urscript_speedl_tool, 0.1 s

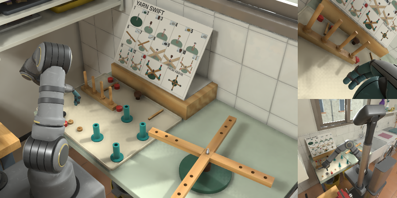R -322 914 1164, 0 100 0, 95 0 30, 47, tips 13 9 105, 18 69 106, 3 70 105. Base. Camera 991, 0 61 79, 100 0 0

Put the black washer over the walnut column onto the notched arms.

speedl(in_tool([0.017, -0.038, 0.023, -0.02, -0.02, -0.03]), a=5)
rq_move(105)
set_thumb([0.000, 0.000, 0.000])
set_index([0.000, 0.000, 0.000])
set_middle([0.000, 0.000, 0.000])
set_base([0.000, 0.000, 0.00])
